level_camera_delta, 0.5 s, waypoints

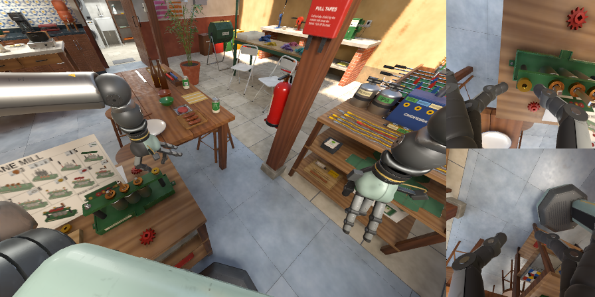R 389 446 203, 0 100 1, -38 0 -93, 42, tips 0 -31 145, 23 102 129, 0 29 146, -23 100 131. L -267 469 364, 1 100 1, -76 1 -65, 38, tips 0 29 145, 23 -99 133, 0 -27 146, -23 -102 129. Base. Camera 677, 0 72 69, 100 0 0

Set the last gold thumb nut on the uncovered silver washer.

R501500500500500500499t500500500i500501500m500500500r500503497 L520485487500610500499t500500499i500496496m500501500r500499499 B500500500
